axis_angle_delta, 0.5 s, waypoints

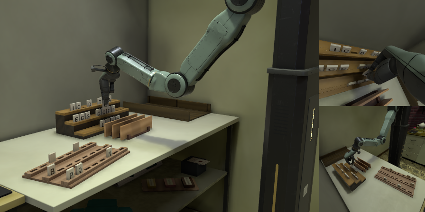R 775 -1 151, 4 -3 -100, 84 -54 5, 0, tips 20 43 148, 22 66 150, 8 53 78, -13 51 69. Base. Camera -455 1198 477, 59 -78 -20, -80 -60 1

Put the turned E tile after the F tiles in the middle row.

position: 5.8 -14.0 1.6; rotation: -0.01 -0.01 1.00 30.1; thumb: 0.1 0.7 -0.1; index: 0.1 -0.7 -0.2; middle: 0.0 0.0 0.0; ring: 0.0 -0.1 0.1
